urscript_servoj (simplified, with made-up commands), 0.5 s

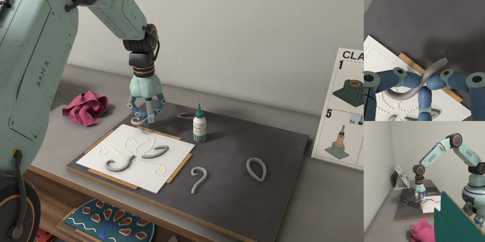R joints 1 38 84 0 49 92, 553 -8 61, 0 0 -100, -6 -100 0, 8, tips 0 -14 132, 9 6 132, -10 7 132. Torso joints 244. Base. Camera -212 -310 575, 81 21 -54, 23 -97 -4
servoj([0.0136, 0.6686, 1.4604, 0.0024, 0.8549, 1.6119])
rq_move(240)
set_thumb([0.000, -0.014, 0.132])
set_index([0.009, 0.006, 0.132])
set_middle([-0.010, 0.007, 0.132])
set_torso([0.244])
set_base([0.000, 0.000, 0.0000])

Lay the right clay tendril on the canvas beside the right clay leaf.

servoj([0.0557, 0.5421, 1.7106, 0.0152, 0.7342, 0.9049])
rq_move(255)
set_thumb([0.000, -0.012, 0.131])
set_index([0.008, 0.004, 0.131])
set_middle([-0.009, 0.005, 0.131])
